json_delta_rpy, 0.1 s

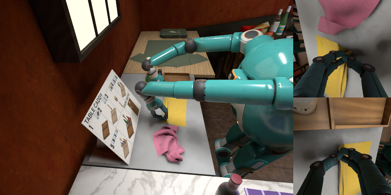R 491 -234 22, -51 1 -86, -86 -1 51, 0, tips 0 -7 145, 12 4 146, -12 4 147. L 491 15 24, -51 -1 -86, 86 0 -51, 0, tips 0 9 145, 12 -3 146, -12 -1 147. Base. Camera 484 718 711, 11 -78 -61, -99 -11 -4

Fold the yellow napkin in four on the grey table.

{"right": {"position": {"x": 0.1, "y": -0.1, "z": -0.3}, "rotation": {"roll": 0.0, "pitch": -0.7, "yaw": 0.0}, "thumb": {"thumb_x": 0.0, "thumb_y": -12.0, "thumb_z": 4.0}, "index": {"index_x": 0.0, "index_y": 10.0, "index_z": 3.0}, "middle": {"middle_x": 0.0, "middle_y": 11.0, "middle_z": 3.0}}, "left": {"position": {"x": 0.1, "y": -0.2, "z": -0.3}, "rotation": {"roll": -0.3, "pitch": -0.4, "yaw": 0.0}, "thumb": {"thumb_x": 0.0, "thumb_y": 11.0, "thumb_z": 3.0}, "index": {"index_x": 0.0, "index_y": -10.0, "index_z": 2.0}, "middle": {"middle_x": 0.0, "middle_y": -12.0, "middle_z": 2.0}}}
